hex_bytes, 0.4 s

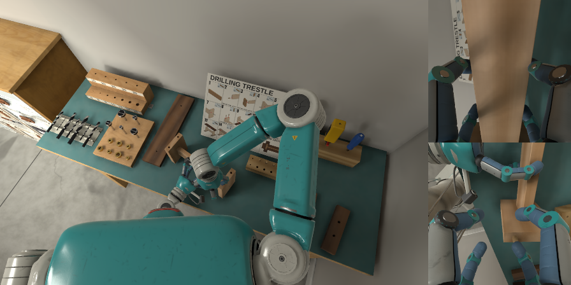R -62 863 252, 4 100 1, 99 -4 15, 54, tips 0 -34 123, 35 0 123, 0 33 122, -34 0 123. L -117 951 356, 59 0 80, 56 72 -41, 79, tips 0 48 123, 45 0 122, 0 -45 122, -48 0 122. Base. Camera 1025, -6 90 44, 100 7 0

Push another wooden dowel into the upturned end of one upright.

7FA8048318008008007C280080080080080080080081E7FF8008008008008008008008008007DF800800800800800800800800800800800800800800800
